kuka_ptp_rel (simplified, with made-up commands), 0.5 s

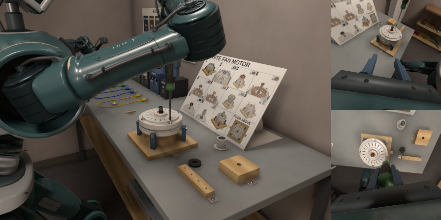R joints 112 28 -84 98 -68 102 -127, 413 -82 271, 0 1 -100, 34 -94 -1, 29. L joints 93 104 -90 137 -50 48 -48, 325 230 193, 33 -77 -55, -92 -40 1, 48. Torso joints 322. Base. Camera 50 -731 436, 44 82 -36, 88 -47 0

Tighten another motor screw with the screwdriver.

R: PTP_REL {A1 -0.32, A2 0.29, A3 -0.83, A4 0.96, A5 -0.30, A6 -1.10, A7 -1.37}
R: GRIP(1.2)
L: PTP_REL {A1 -0.03, A2 0.02, A3 -0.07, A4 -0.01, A5 0.00, A6 -0.04, A7 -0.09}
